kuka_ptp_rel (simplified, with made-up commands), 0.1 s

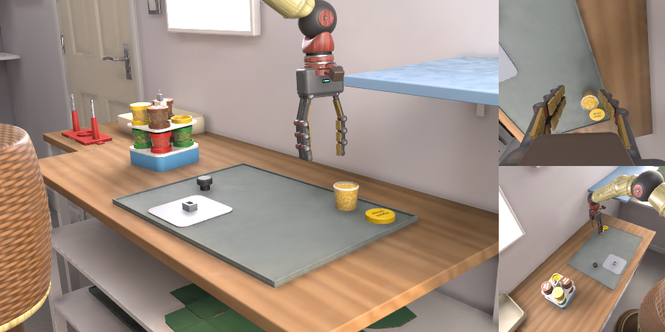R joints 23 48 20 57 -8 55 -90, 716 -325 927, -4 -10 -99, 95 -32 -1, 72. Torso joints 286. Base. Camera -173 -1149 1259, 61 74 -29, 76 -64 -4

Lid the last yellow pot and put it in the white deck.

PTP_REL {A1 1.25, A2 2.63, A3 -1.24, A4 -2.65, A5 -0.33, A6 0.92, A7 -1.66}
